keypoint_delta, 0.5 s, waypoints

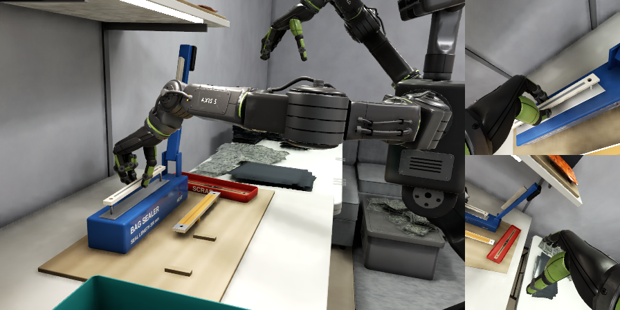R 140 -20 1044, 0 100 0, -87 0 49, 96, tips 15 -12 123, 21 106 124, 4 106 125, -13 107 122, -28 104 102. L -204 268 783, -3 100 5, 97 4 -23, 13, tips 16 -29 125, 24 -56 126, 6 -57 125, -10 -42 56, -22 -42 51. Base. Camera 385, 1 25 97, 100 -4 0

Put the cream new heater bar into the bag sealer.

R500500500t500500500 L502505498487499504512500498t503476492i497516493m500506497r500500500l501501501 B500500500
